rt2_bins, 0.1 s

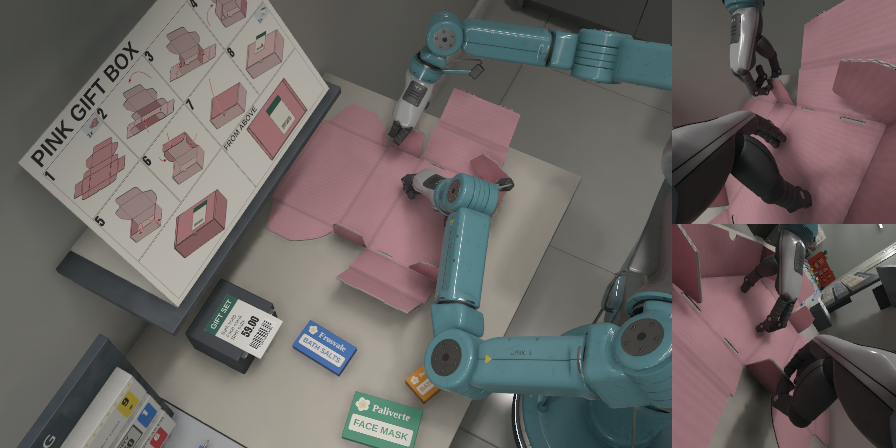R 628 -126 49, 21 0 -98, 1 100 1, 0, tips 18 40 105, 19 54 107, 6 43 69. L 511 -17 16, 0 -1 -100, -92 39 -1, 78, tips 14 -1 124, 21 -94 125, 4 -93 124. Base. Camera 219 701 1377, 28 -39 -88, -87 -49 -7

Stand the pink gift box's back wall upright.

0 128 128 128 128 128 128 255 128 128 128 128 128 128 128 128 128 128 128 128 128 128 128 47 128 128 128 128 128 128 128 128 128 128 128 128
